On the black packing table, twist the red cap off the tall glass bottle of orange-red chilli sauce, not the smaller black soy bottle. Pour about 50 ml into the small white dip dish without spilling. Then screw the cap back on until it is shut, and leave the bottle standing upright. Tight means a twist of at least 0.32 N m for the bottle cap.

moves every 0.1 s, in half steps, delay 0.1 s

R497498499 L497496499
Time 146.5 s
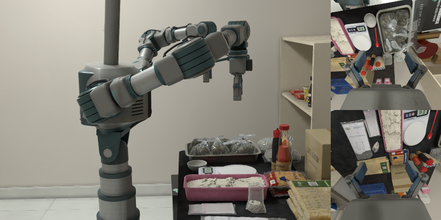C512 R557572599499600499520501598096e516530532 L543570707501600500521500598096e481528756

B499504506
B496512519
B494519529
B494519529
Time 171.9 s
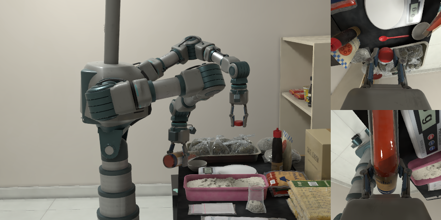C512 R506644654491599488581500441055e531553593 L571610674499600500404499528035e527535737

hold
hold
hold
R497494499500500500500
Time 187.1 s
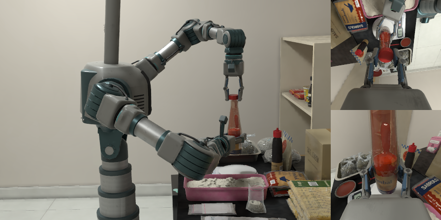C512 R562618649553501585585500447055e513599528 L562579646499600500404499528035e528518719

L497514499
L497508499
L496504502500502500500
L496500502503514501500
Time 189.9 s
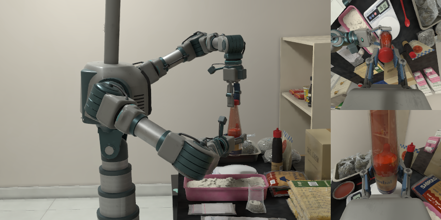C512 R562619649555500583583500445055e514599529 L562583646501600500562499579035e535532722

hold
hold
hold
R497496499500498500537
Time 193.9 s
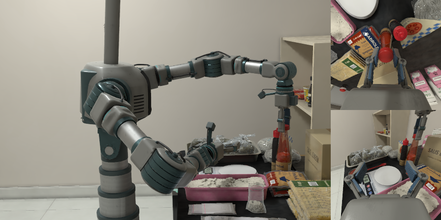C512 R548618627552500585585500448096e493599508 L610610649500600500563499578035e548552699

hold
L498494501500500500500
hold
hold
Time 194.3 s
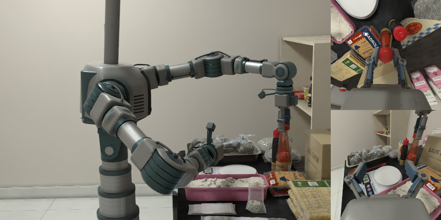C512 R548619627552500585585500448096e493599508 L610610649500600501563499578035e548552699

hold
hold
L496498502500500500527
hold
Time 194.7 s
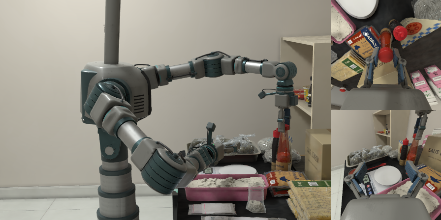C512 R549618627552500585585500448096e493599508 L610610649500600501563499578035e548552699

hold
hold
hold
hold
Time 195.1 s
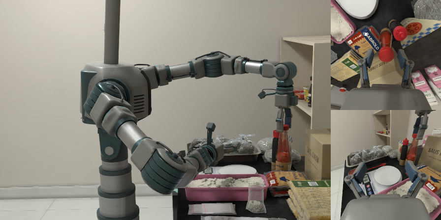C512 R548618627552500585585500448096e493599508 L610610649500600501563499578062e548552699

L496488502
L496470500
L496448500
L490428502
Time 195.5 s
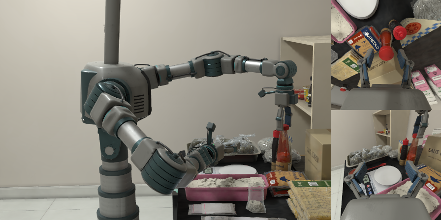C512 R549619627552500585585500448096e493599508 L610608649500600501563499578062e547551699

L475420508
L455426516e484460535
L438438523e478460552
L433448525
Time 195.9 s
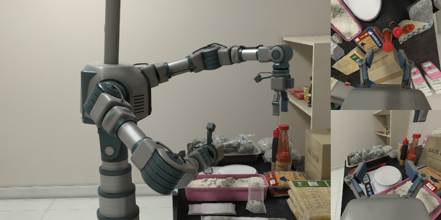C512 R548618627552500585585500448096e493599508 L605592650501600501563499578062e545543704

L438458523
L453468517
L468480511
L485490506
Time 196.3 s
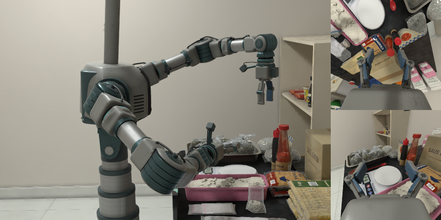C512 R548618627552500585585500448096e493599508 L593583655501600500563499578062e540537715

hold
hold
hold
hold
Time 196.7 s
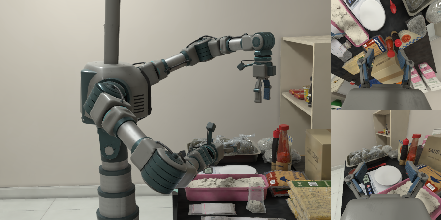C512 R549619627552500585585500448096e493599508 L591582655500600500563500578062e540537716

hold
L497498499
hold
hold
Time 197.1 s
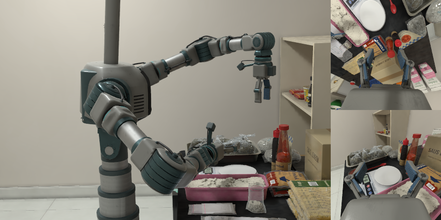C512 R548618627552500585585500448096e493599508 L591582655500600500563500578062e540537716

hold
hold
hold
hold
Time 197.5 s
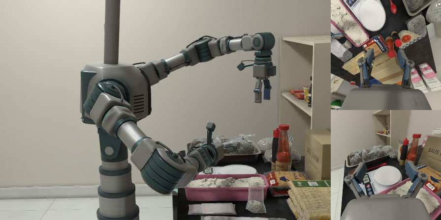C512 R548618627552500585585500448096e493599508 L591582655500600500563500578062e540537716

hold
hold
hold
hold
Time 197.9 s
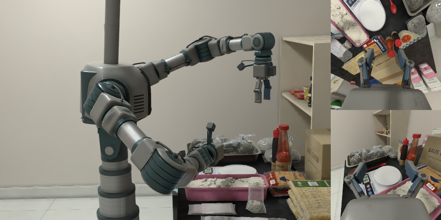C512 R548618627552500585585500448096e493599508 L591582655500600500563500578062e540537716

hold
hold
hold
hold
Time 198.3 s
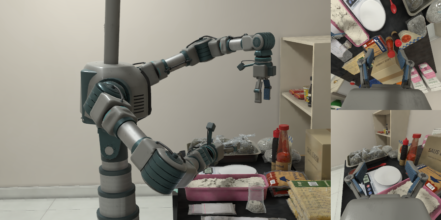C512 R548618627552500585585500448096e493599508 L591582655500600500563500578062e540537716

hold
hold
hold
hold
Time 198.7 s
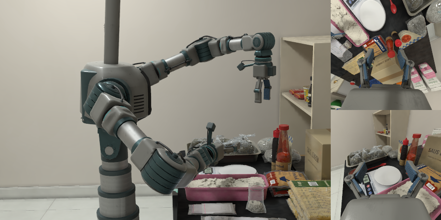C512 R548618627552500585585500448096e493599508 L591582655500600500563500578062e540537716

done
